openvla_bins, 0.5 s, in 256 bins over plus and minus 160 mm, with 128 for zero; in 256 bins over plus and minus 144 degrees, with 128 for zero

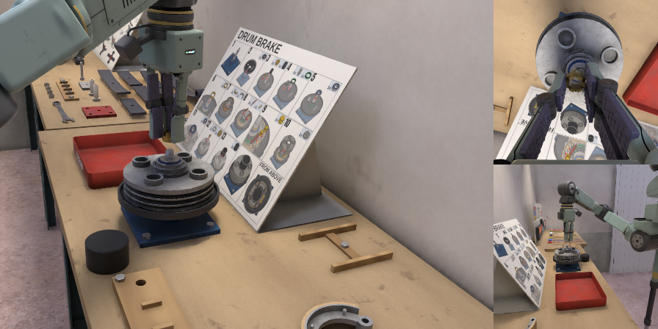R -115 -55 742, -6 92 39, -73 -31 61, 21. Base. Camera 410, 7 -92 -39

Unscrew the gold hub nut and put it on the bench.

144 193 82 126 151 138 20 128 128 128
